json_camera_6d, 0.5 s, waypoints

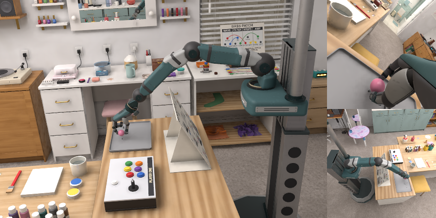R -229 124 1833, 4 91 41, -100 0 10, 17, tips 15 25 124, 15 69 125, 7 44 67. Base. Camera 899, -5 -91 -41
{"arm": {"position": [-0.229, 0.124, 1.833], "rotation": [-0.089, 0.409, -0.908, -0.995, 0.003, 0.099], "gripper": 0.017, "thumb": [0.015, 0.025, 0.124], "index": [0.015, 0.069, 0.125], "middle": [0.007, 0.044, 0.067]}, "base": [0.000, 0.000, 0.000]}

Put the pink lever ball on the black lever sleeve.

{"arm": {"position": [-0.230, 0.102, 1.823], "rotation": [-0.089, 0.408, -0.908, -0.995, 0.005, 0.100], "gripper": 0.002, "thumb": [0.016, 0.032, 0.123], "index": [0.016, 0.063, 0.124], "middle": [0.007, 0.044, 0.063]}, "base": [0.000, 0.000, 0.000]}
